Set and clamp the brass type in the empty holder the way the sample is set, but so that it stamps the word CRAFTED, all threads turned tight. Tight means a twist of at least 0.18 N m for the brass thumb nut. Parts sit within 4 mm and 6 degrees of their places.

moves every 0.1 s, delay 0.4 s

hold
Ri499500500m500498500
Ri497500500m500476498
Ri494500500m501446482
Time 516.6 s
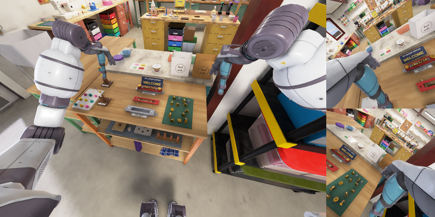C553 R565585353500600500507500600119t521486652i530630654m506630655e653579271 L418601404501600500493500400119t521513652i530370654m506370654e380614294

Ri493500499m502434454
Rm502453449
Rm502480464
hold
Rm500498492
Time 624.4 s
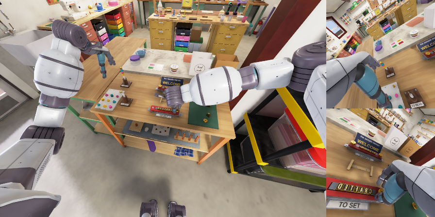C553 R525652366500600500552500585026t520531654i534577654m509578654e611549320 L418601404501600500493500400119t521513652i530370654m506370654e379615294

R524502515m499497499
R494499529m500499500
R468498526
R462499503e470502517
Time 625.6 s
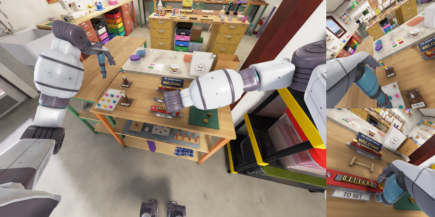C553 R527652357500600501552499586036t522533653i536590655m510588656e615549317 L418602404501600500493500400119t521513652i530370654m506370654e380615293

R473498481t511509500m500501500e481502510
R505501468i500501500e507499496
R532502472t501501500
R539504494m499490498
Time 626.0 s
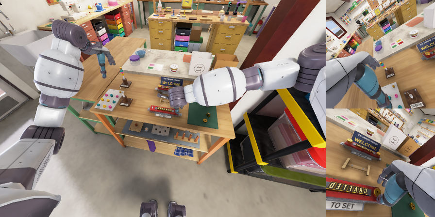C553 R527653366500600499552500586038t512524654i534583655m509583654e613549319 L418601404500600500493500400119t521513652i530370654m506370654e379615294

R527503518t499500500i498493499m499494499
R495498532i499495499m500499500
R468498527i500499500
R461499502
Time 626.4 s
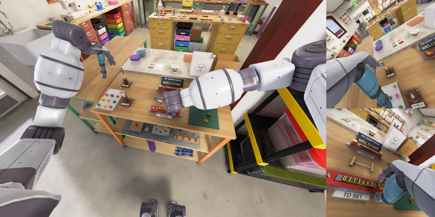C553 R527653357500600501552499586036t522533654i536590656m510588655e615549317 L418602404501600500493500400119t521513652i530370654m506370654e380615293

R473498481t512509499
R505501468t504504499e507499496
R532502473t500501500
R538503494m498490498
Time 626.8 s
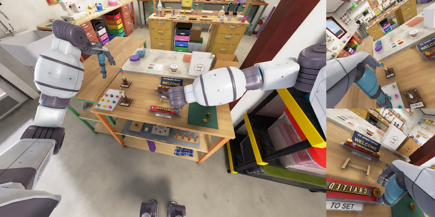C553 R525653367500600500552500586038t515525654i534584655m509583654e610549320 L418601404500600500493500400119t521513652i530370654m506370654e379615294

R526503518
R495499531i499496499m500499500
R468498527
R462499503
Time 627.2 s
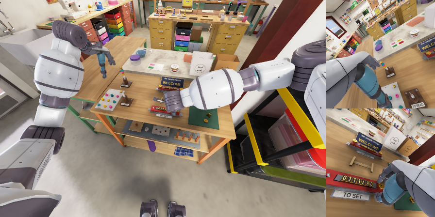C553 R527653358500600501552499586036t522533653i536590656m510588656e614548317 L418602404501600500493500400119t521513652i530370654m506370654e380615293

R474498481t511509500
R505501468t504504499e507500497
R532502472t501501499e528496485
R538504494t499500500m498490497e530496483
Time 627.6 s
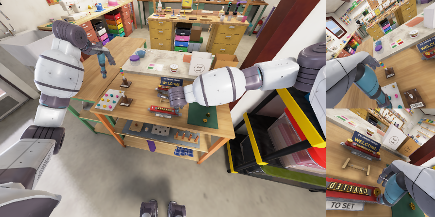C553 R527653366500600499552501586039t512524654i534583655m509583655e612549319 L418601404500600500493500400119t521513652i530370654m506370654e379615294

R526502518m499495498e517495490
R495499531m500499499
R470498527m500501500
R475499505
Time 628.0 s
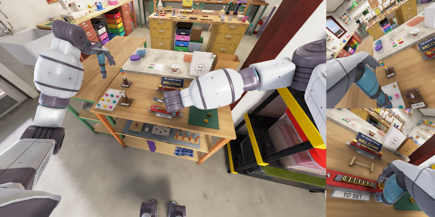C553 R527652357500600501552499586036t522533653i535590656m510588656e614548317 L418602404501600500493500400119t521513652i530370654m506370654e380615293

R494499487t512509500
R506501483t506508499
Rt502503499
R502500498t499500499
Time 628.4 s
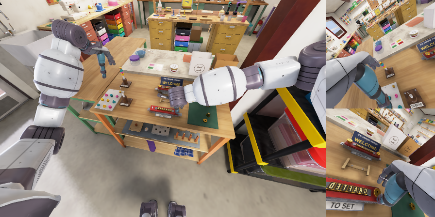C553 R527653366500600499552500586039t511524653i534583654m509583654e612547319 L418601404500600500493500400119t521513652i530370654m506370654e379615294

Rt498498500
hold
hold
hold
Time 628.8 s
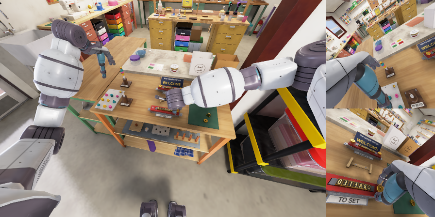C553 R526652362500600500552500585029t523534653i534583654m509584654e613548318 L418601404501600500493500400119t521513652i530370654m506370654e379614294

R500500500
hold
hold
hold
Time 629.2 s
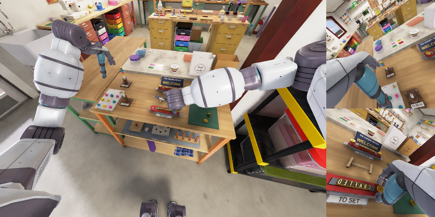C553 R527653362500600500552500585031t522532653i534583654m509584654e613548318 L418601404501600500493500400119t521513652i530370654m506370654e380614293

hold
R503500504
R504500509
R497500515
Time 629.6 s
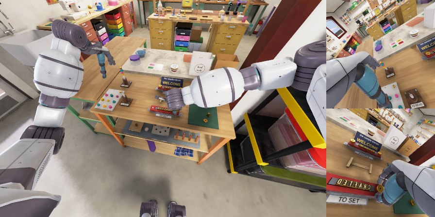C553 R527653362500600500552500585031t522532653i534583654m509584654e613548318 L418601404501600500493500400119t521513652i530370654m506370654e380614293

R488499516t500502500
R481499499t501506499
R483500477t501506499
R505501467t500502500e509499495
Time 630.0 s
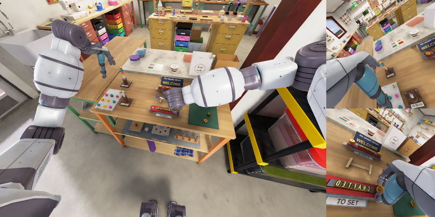C553 R527653364500600500552500585034t521529654i534583654m509584654e612548319 L418601404501600500493500400119t521513652i530370654m506370654e379614294

R530501473e528495484
R537503495t500499500m499489498e530495483
R527503518e517496490
R496499531m500499500
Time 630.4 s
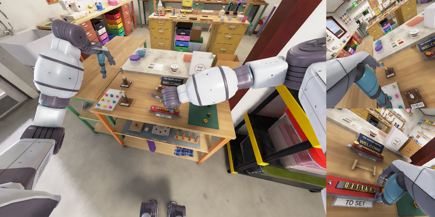C553 R521652362500600500552500585031t521532653i534583654m509585654e609549320 L418601404501600500493500400119t521513652i530370654m506370654e380614293

R468497527
R461500502
R473499481t511509500
R505502469t503504500
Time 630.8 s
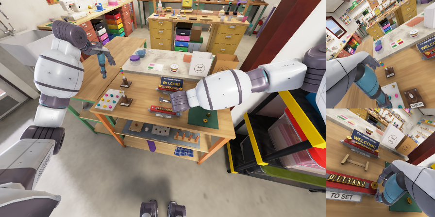C553 R532653363500600501552500585030t521532653i534584654m509583654e615547317 L418601404500600500493500400119t521513652i530370654m506370654e379614294

R532502473
R539503494t499500500m499490498
R527502518e515493491
R495499531m500499500
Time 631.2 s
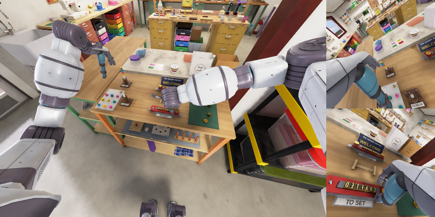C553 R522653362501600500552500585033t521531653i534583654m509585655e609549320 L418602404501600500493500400119t521513652i530370654m506370654e380615293

R467498526m500501500
R461499502
R473499481t511509500
R505502468
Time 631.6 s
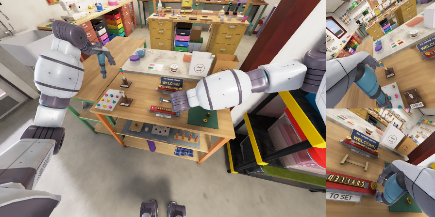C553 R532653361500600501552499585031t522532653i534584655m509583654e617547316 L418601404501600500493500400119t521513652i530370654m506370654e379615294

R532501473t501501500
R539503494t499500500m499490498
R527503518m500494498
R495499531m500499499e490495506
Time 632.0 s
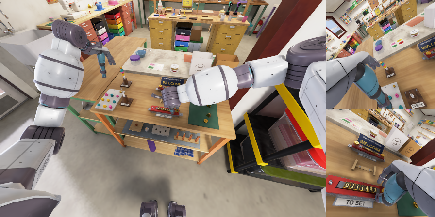C553 R522653362501600500552500585032t521531653i534583654m509585655e609548320 L418602404501600500493500400119t521513652i530370654m506370654e380614293

R468498527m500501500
R461498503m500501501
R473499480t512509500
R505502468
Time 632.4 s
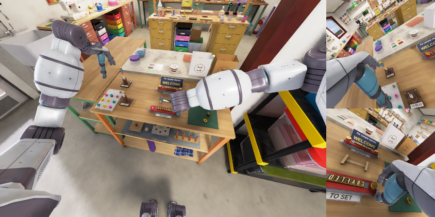C553 R532653361500600501552499585031t521532653i534584655m509583654e617548316 L418601404501600500493500400119t521513652i530370654m506370654e379615294

R532502473t501501500
R539504494t499500500m498490497
R528503517m499493498
R496499531m500499499e491495506
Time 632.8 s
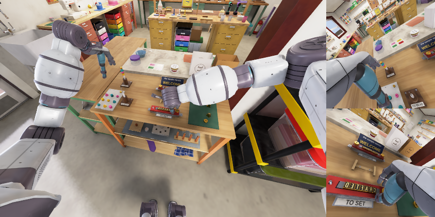C553 R522652361501600500552499586034t522532653i534583654m510590656e611548320 L418602404501600500493500400119t521513652i530370654m506370654e380614293

R468498527
R461498503m500501500
R472498481t514509500
R504502468t505505500m500500501
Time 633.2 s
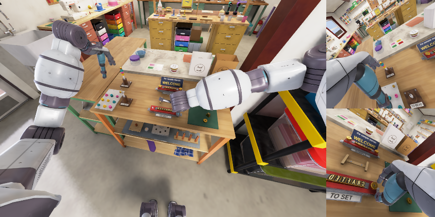C553 R532653361500600501552499586031t522532653i534584655m509583654e617547316 L418601404501600500493500400119t521513652i530370654m506370654e379615294

R532502472t501501500
R539504493t499500500m498491498
R528504517m499493498
R496501531m500499500e490496506
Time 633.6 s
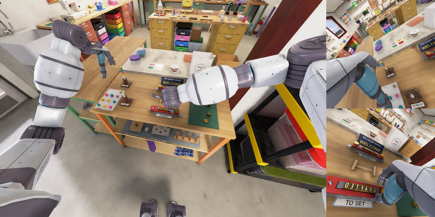C553 R522652362500600500552500586032t521531653i534583654m509585654e609548320 L418602404501600500493500400119t521513652i530370654m506370654e380614293

R470498528499498500500
R471499506500483500500
R486500487501469501500t514505501
R504502484501469501500t512508500
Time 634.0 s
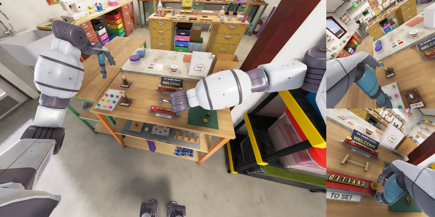C553 R532653361500600501552499586030t522533653i534584655m509583654e617547316 L418601404501600500493500400119t521513652i530370654m506370654e379615294

R509501489500475501500t504503500
R506501495500486501500t501500500
R501501499500495501500t498499500
Rt498499500
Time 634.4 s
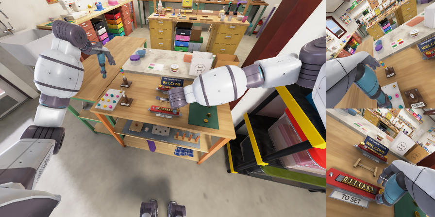C553 R525653364501600500531500595032t519530653i534583654m509583655e616544316 L418602404501600500493500400119t521513652i530370654m506370654e381615293

Ri500501500
Rt499502500i500499500m500498500
Rt500505500i500496500m500495500
Rt500505500m500495500
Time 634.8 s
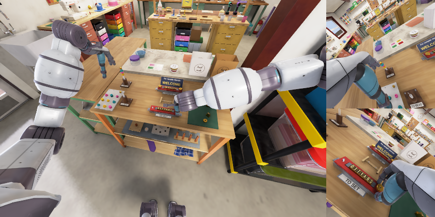C553 R526654361500600500508500600030t523533653i534583654m509583655e622543312 L418601404501600500493500400119t521513652i530370654m506370654e379615294

Rt500505500i500496500m500495500
Rt500504500i500501500m500495500
R500500500t500504500i500501500m500500499
Rt500505499i500497500m500497499
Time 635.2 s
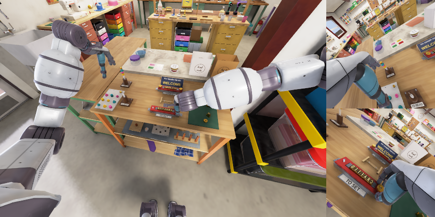C553 R527654361500600500508500600027t521534653i534582654m509581655e622543312 L418601404501600500493500400119t521513652i530370654m506370654e379615294

Rt501515495i499491498m500492496
Rt502519493i499489497m499489496
hold
Rt502520494i498490497m499489496
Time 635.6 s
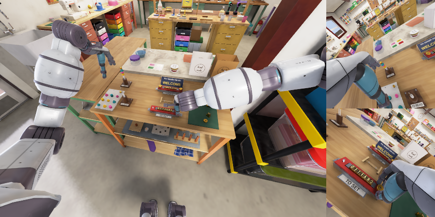C553 R527654361500600500508500600020t522538654i534580654m509578655e623542312 L418601404501600500493500400119t521513652i530370654m506370654e380615293

Rt502521493i498490497m500489496
R499500501
R499500501500503500500t503524491i498488496m500488495
R499500501500506500500t504526491i498488496m499487495
R499499501500512500500t504527490i498487496m499487494e490501507
R499499501500516499500
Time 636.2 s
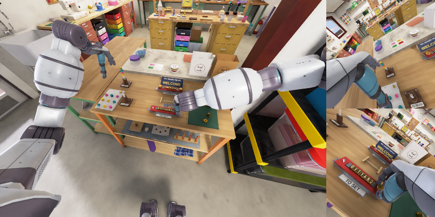C553 R527654361500600500508500600015t521541653i534577654m509576654e623543312 L418601404501600500493500400119t521513652i530370654m506370654e379615294

R499500501500518499500
R499499501500519500500
R499499501500519500500
R499500502500519499500
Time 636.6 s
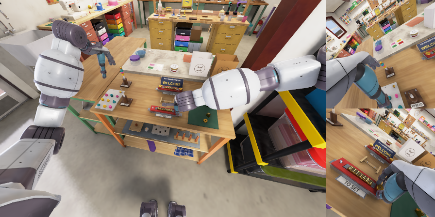C553 R527654361499600500517500599015t521541653i534577654m508575654e621543313 L418601404501600500493500400119t521513652i530370654m506370654e379615294

R499500502500519499500t507528490
R499499502500519499500
R500499502500519500500
R500500502500519500500t510528490
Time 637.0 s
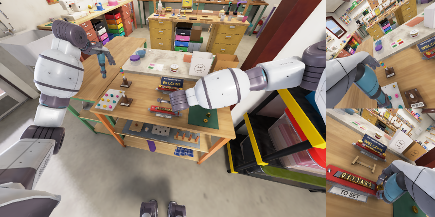C553 R526654361499600500542500591014t519541653i534576654m508575654e615547317 L418601404501600500493500400119t521513652i530370654m506370654e379615294

R500500501500519499500
R500499501500518499500e485506507
R500500501500512499500
hold
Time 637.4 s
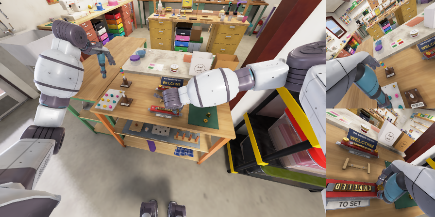C553 R526654362500600500565500576014t517541652i534575654m509575654e610551320 L418601404501600500493500400119t521513652i530370654m506370654e380615294

hold
R501499501t508521493i498492497m500489496
Rt503507498i499497499m500496499
R500498501t499500500i500501500m499500500
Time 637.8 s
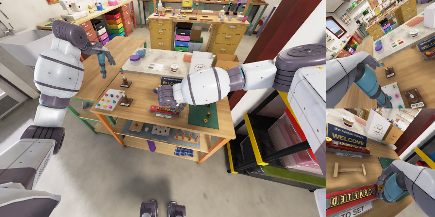C553 R526654362500600500581500559014t518541653i534574654m509576654e605553322 L418601404501600500493500400119t521513652i530370654m506370654e380615293

R500498501500498500500t500499500m500501500
R500498500500486500500i500501500
R501498499500472500500i500501500m500501500
R501499499500461501500t501499499i500503500m500503499
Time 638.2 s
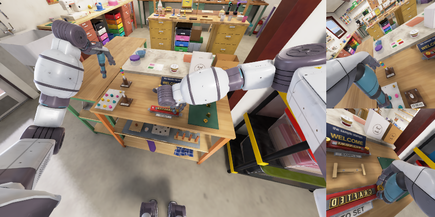C553 R526653362500600500581500559016t518539653i534575654m509576655e605553322 L418601404501600500493500400119t521513652i530370654m506370654e380615293

R501500499500456501500t501494499i500507500m500507499
R502501498500458501500t502494500m500507500e533482480
R502502497500464501500i500504501m500503501
R500501498500478501500t502499501
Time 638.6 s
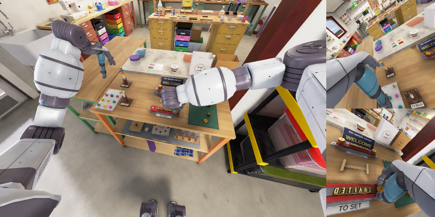C553 R526653362501600500562500579020t519537653i534576654m509578655e608550321 L418601404501600500493500400119t521513652i530370654m506370654e380615293

R500501499
Ri499500500
hold
Ri500501500
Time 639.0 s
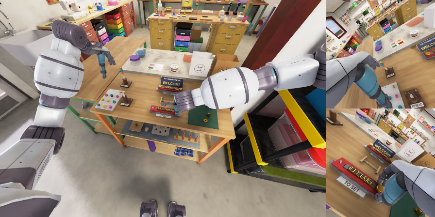C553 R527654361501600500510500599032t520531653i534583654m509585655e620543314 L418601404501600500493500400119t521513652i530370654m506370654e379615294

hold
R501500500
R501500500
hold
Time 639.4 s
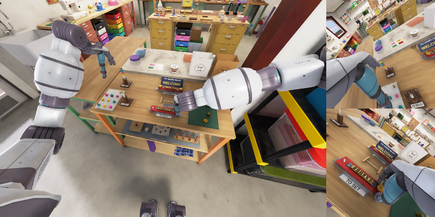C553 R527654361500600500508500600031t521532653i533583655m509584655e622543312 L418601404501600500493500400119t521513652i530370654m506370654e380615293

hold
Rt500504500i500496500m500496500
R500501501t500506500i500494500m500494500
Rm500494500
R499501501t500505500i500494500m500494500
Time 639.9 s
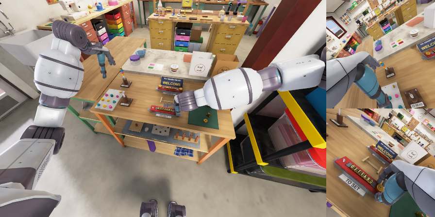C553 R527654361500600500508500600032t521532653i534584655m509584655e623543312 L418601404501600500493500400119t521513652i530370654m506370654e380615293

R499501501500503500500t500504500i500494500m500494500
R500501500500506500500t500500499i500499500m500497500
R500501500500511500500t501511497i499495498m500495497
R499501500499516500500t503522493i498491496m500491495e487505509
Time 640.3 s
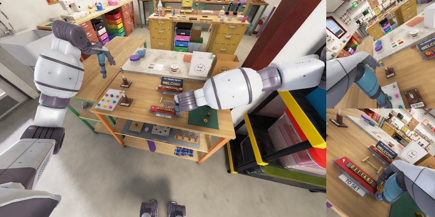C553 R527654362500600500508500600020t521538653i534578655m509577655e622543312 L418601404501600500493500400119t521513652i530370654m506370654e379615294

R499500500499519500500t504529490i497486495m499487494
R499500500500519499500
R499500500500518499500t506528490m499486494
R500500500500518499500i498488496
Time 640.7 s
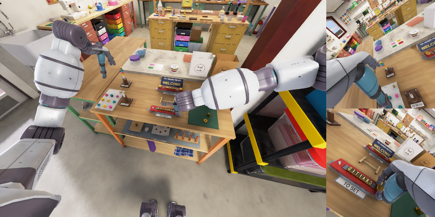C553 R527654362500600500523500597015t520539653i534575654m509575654e619544314 L418601404501600500493500400119t521513652i530370654m506370654e379615294

R500500500500519500500t509528490
R500500500500519500500
R500500500500519500500t512528490
R500500500500518499500
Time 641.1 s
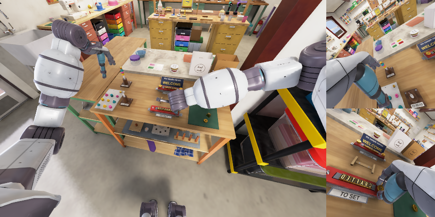C553 R526654362500600500545500589014t517540652i534574654m509576655e615547317 L418601404501600500493500400119t521513652i530370654m506370654e380614293

R500500500500514499500
R500500500499510500500t515527490m499484493
R501500500499508500500
R501500500500507500500
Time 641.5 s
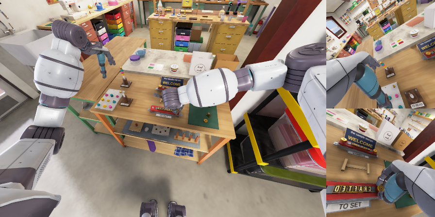C553 R526654362500600500570500572013t514541652i535573654m509576655e608552321 L418601404501600500493500400119t521513652i530370654m506370654e380614293

R500500500500507500500t516528490
R500500500500506500500
R500500501500504500500t517528490i496488496
hold
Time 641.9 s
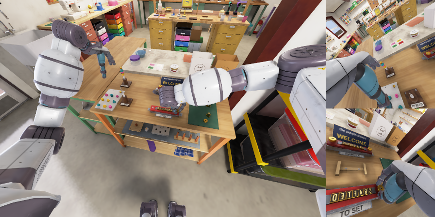C553 R526654362500600500577500564012t515541652i535573654m508575655e607554321 L418601404501600500493500400119t521513652i530370654m506370654e380614293

Rt518528490
R501500500
Rt514522494i497491497m500488495
R500499501t504507499i499497499m500496499
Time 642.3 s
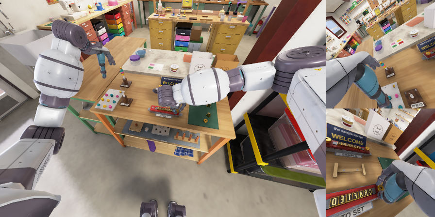C553 R526654362500600500581500559013t515541652i535573654m508575655e605555322 L418601404501600500493500400119t521513652i530370654m506370654e380615294

Rt499500500i500500499m500501500
R500499501i500501500
R500498500t500500499m500501499
R500496500t501500499i500501500
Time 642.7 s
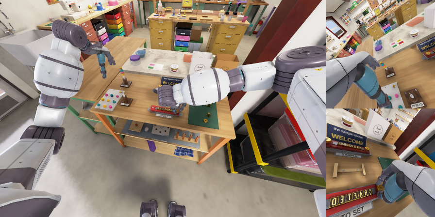C553 R526653362500600500580500559014t516540653i534574654m509576655e605555322 L418601404501600500493500400119t521513652i530370654m506370654e380615293

R501493500t501498500i500502500m500503500e500492500
R504488498500498500500t503494500i499507500m500507500
R510484496500494500500t505494501i499507500
R524486492499485500500t505496501
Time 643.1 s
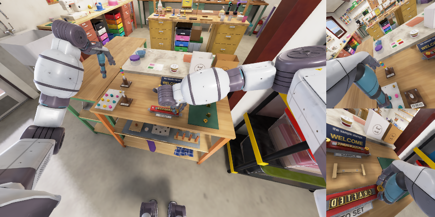C553 R526653362500600500581500559018t514538652i535576655m508577655e605555322 L418601404501600500493500400119t521513652i530370654m506370654e379615293

R537490488499477500500m501501500
R548495484500471500500t502500500
R553499482500468501500
R553500481500467501500t501500500
